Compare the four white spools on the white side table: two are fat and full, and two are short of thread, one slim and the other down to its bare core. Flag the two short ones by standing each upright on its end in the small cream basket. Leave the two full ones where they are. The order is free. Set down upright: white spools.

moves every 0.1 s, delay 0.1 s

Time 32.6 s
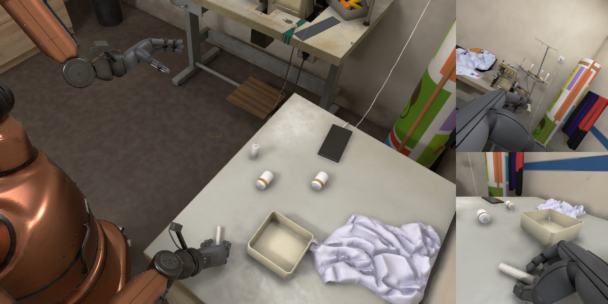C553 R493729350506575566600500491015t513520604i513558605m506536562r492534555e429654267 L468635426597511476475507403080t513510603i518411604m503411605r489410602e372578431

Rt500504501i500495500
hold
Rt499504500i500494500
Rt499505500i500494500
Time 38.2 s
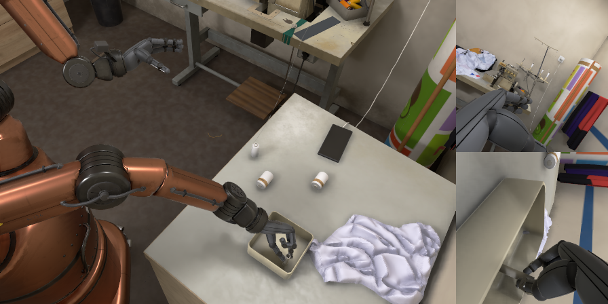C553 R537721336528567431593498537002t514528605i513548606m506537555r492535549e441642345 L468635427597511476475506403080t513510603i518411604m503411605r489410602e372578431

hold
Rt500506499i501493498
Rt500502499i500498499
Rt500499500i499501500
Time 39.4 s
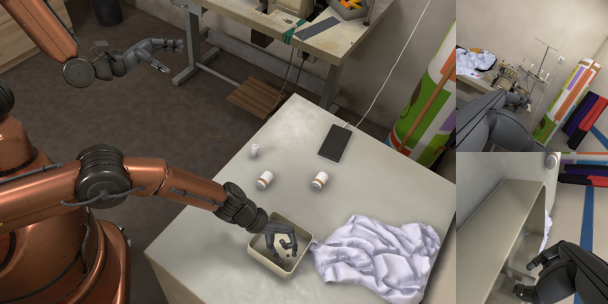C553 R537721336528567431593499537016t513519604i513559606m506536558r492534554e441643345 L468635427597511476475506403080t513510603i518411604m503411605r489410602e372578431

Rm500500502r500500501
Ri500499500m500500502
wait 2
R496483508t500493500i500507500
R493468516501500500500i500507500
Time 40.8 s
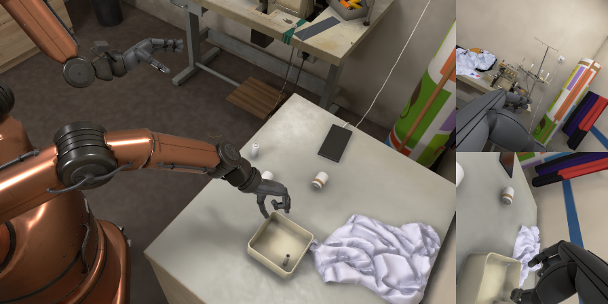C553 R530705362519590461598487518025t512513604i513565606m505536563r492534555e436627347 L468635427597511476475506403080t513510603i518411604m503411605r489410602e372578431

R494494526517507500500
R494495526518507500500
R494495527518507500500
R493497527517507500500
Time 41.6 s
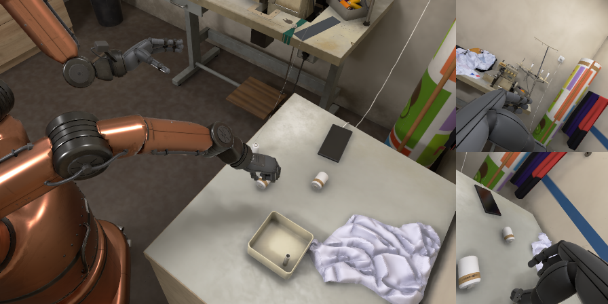C553 R525703387517598507598484489025t512513604i513565606m505536563r492534555e434625350 L468635426597511476475507403080t513510603i518411604m503411605r489410602e372578431

R494502527517506500500e495503512
R494503526517506500500e494504514
R493504527517506500500e492504515
R493505527518507500500
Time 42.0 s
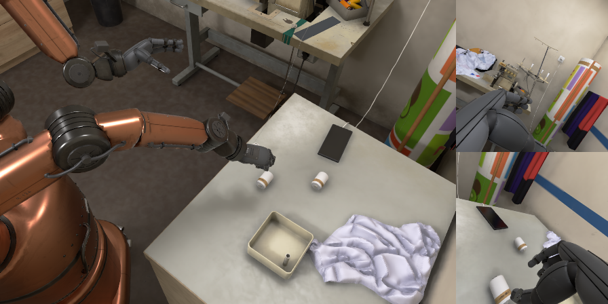C553 R523704398518594528597488477025t512513604i513566606m505536563r492534555e432626354 L468636427597511476475506403080t513510603i518411604m503411605r489410602e372578431

R493505527518507500500
R493506527517506500500
R493506527517506500500
R493506525516506500500
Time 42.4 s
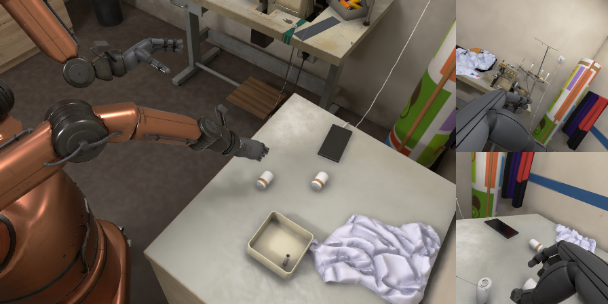C553 R520706412523583552593497464025t512513604i513566606m505536563r492534555e427631365 L468635427597511476475506403080t513510603i518411604m503411605r489410602e372578431

R496503516510504500500
hold
hold
hold
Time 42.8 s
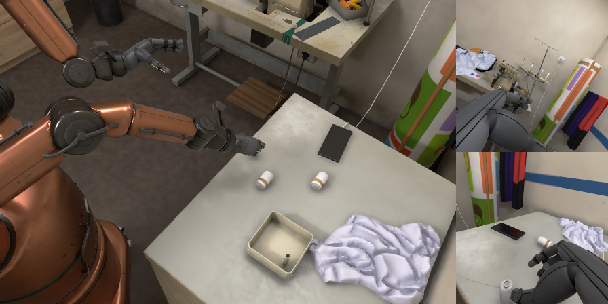C553 R519707416525578558592500461025t512513604i513566606m505536563r492534555e425633369 L468635426597511476475506403080t513510603i518411604m503411605r489410602e372578431

R502511507
R505522513
R506524513
R505520511
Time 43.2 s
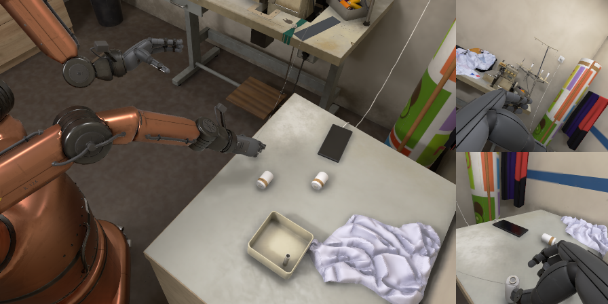C553 R521714420525578558592500461025t512513604i513566606m505536563r492534555e428642367 L468636427596511476475506403080t513510603i518411604m503411605r489410602e372578431

R503516508
R502513505
R501511504
R501508503
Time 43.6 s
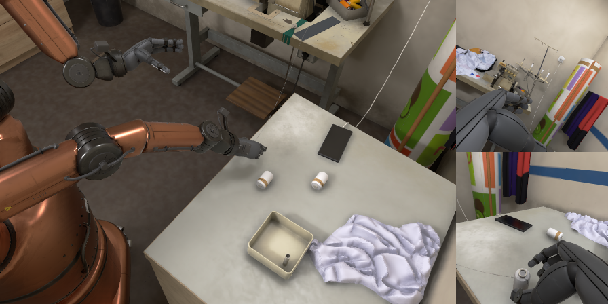C553 R522720423525578558592500461025t512513604i513566606m505536563r492534555e430650366 L468635427597511476475506403080t513510603i518411604m503411605r489410602e372578431

R501504501
hold
hold
Rt500506500i500495500
hold
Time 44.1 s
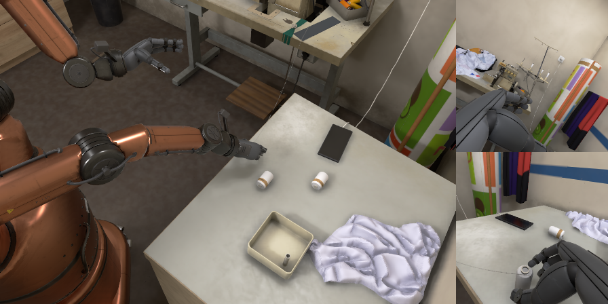C553 R522722423525578558592500461025t512513604i513565606m505536563r492534555e430654365 L468635427597511476475506403080t513510603i518411604m503411605r489410602e372578431

Ri500495500
Rt500504500i500494500
Rt500504500i500494500
Ri500494500
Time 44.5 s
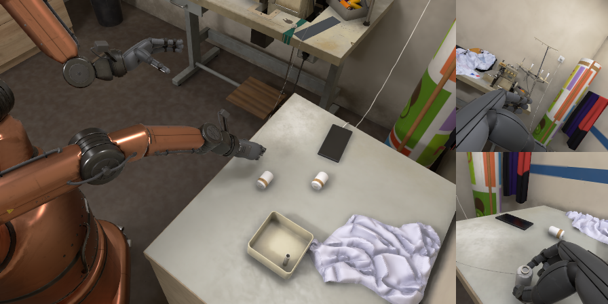C553 R522722423525578558592500461016t512519604i513559606m505536563r492534555e430654365 L468635427597511476475506403080t513510603i518411604m503411605r489410602e372578431

Rt500504500i500494500
Rt501500500i500498500
Rt501505499i501494498m500500499r500500499
Rt501510497i502489496m500500497r500500498
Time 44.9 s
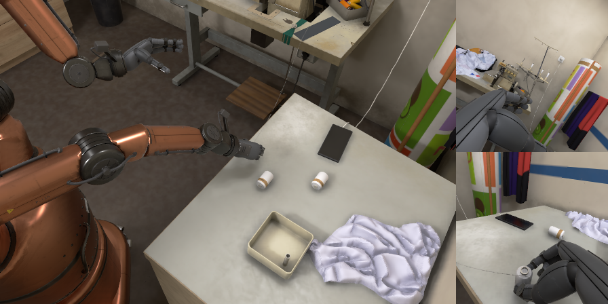C553 R522722423525578558592500461013t513521605i513556606m505536563r492534555e430654365 L468635427597511476475506403080t513510603i518411604m503411605r489410602e372578431

Rt501514497i502487496
Rm500500497r500500497
Rm500500497
Rr500500498
Rm500500497r500500498
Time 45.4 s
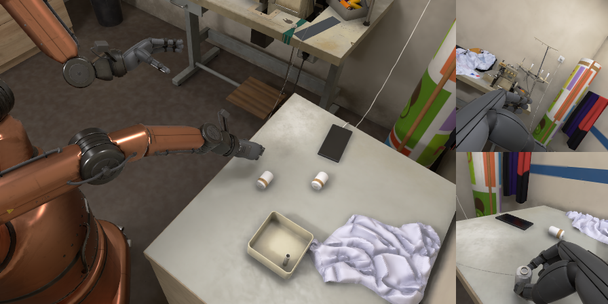C553 R522722423525578558592500461011t513522605i513554605m505536558r492534552e430654365 L468635427597511476475506403080t513510603i518411604m503411605r489410602e372578431

hold
Rt500512496m500500497r500500498
R500488496500501500500
R501474491m500500498r500501498
R503463484500502500500e496459500
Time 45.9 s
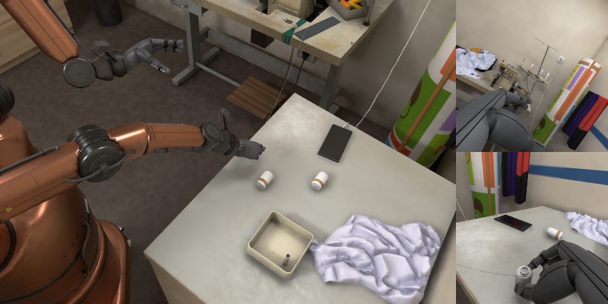C553 R522718422525578558592500460011t512522604i513554605m505536555r492534550e430651365 L468636427597511476475506403080t513510603i518411604m503411605r489410602e372578431

R504461475500504500500
R506466466500505500500t502512497m500501499r500501499
R507477458500506500500
R508488453500507500500
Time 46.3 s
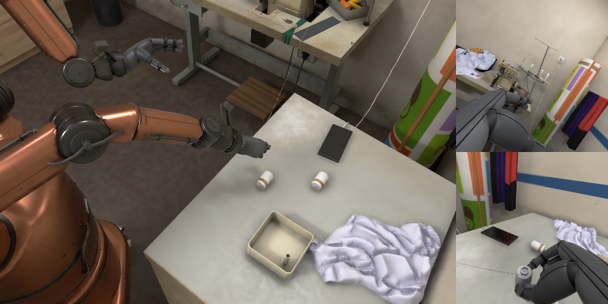C553 R525703407530577556588500453011t512522604i513554605m505537553r492535548e428630364 L468635427597511476475507403080t513510603i518411604m503411605r489410602e372578431

R508496452500507500500
R509500451500507500500
R509502451500507500500
R509503450499507500500
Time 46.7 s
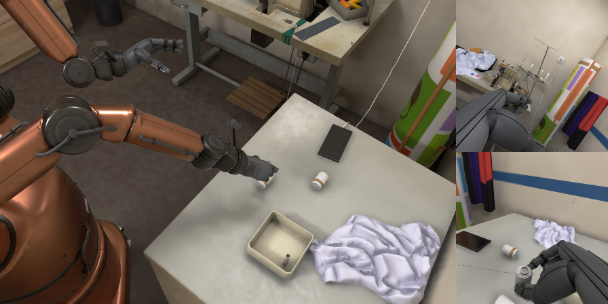C553 R529702386536577552583500444011t513522604i513554605m505537553r492536548e426627364 L468635427597511476475506403080t513510603i518411604m503411605r489410602e372578431

R509502451499507500500
R509502450500508500500e508501491
R509502451500508500500e509500488
R508502455500507500500
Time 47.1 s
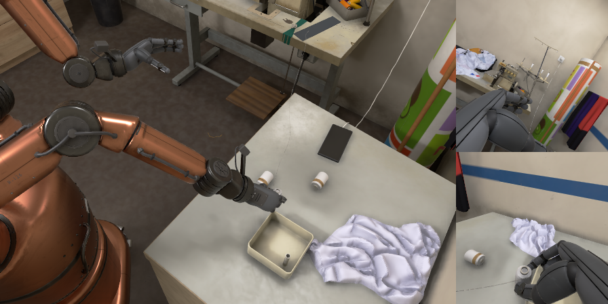C553 R533703364541578548576500435011t513522604i513554605m505537553r492536548e429628361 L468635427597511476475506403080t513510603i518411604m503411605r489410602e372578431

R507502463500505500500
R504501477500503500500
hold
R500499499
